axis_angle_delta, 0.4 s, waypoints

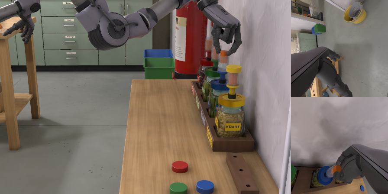R 514 -490 238, -4 1 -100, 30 -95 -2, 20, tips 15 28 125, 22 62 125, 5 63 126, -12 41 59, -27 38 54. L 274 436 180, -48 48 -73, -87 -29 39, 96, tips 15 12 123, 26 -105 124, 5 -106 125, -16 -106 122, -40 -102 103. Base. Camera -479 -1228 507, 63 70 -33, 74 -67 0

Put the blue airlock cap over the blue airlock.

right position: -0.5 0.0 1.4; rotation: -0.56 -0.62 -0.55 0.9; gripper: 4.1; thumb: 0.0 -1.1 0.0; index: 0.1 1.3 0.0; middle: 0.0 1.4 0.0; ring: 0.0 -0.1 0.5; little: 0.0 0.0 0.4
base: 0.0 0.0 0.0
